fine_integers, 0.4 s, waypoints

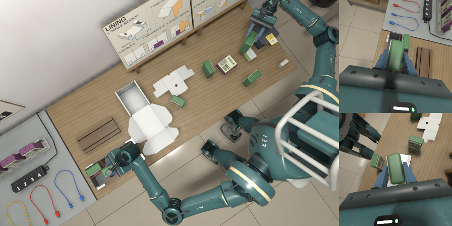R 424 -345 240, -18 66 -73, 96 26 0, 37. L 499 573 209, 17 66 -73, 97 -25 -1, 37. Base. Camera 370 310 1267, 10 -11 -99, -74 -67 0
42434,-34496,24038,-15017,-19680,-5980,3713,49902,57335,20915,-20352,-15627,-7889,3715,0,0,0

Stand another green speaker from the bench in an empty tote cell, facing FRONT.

42444,-34548,24077,-15013,-19669,-5992,38,51792,66022,20449,-20321,-15689,-7997,0,-2,-3,-1
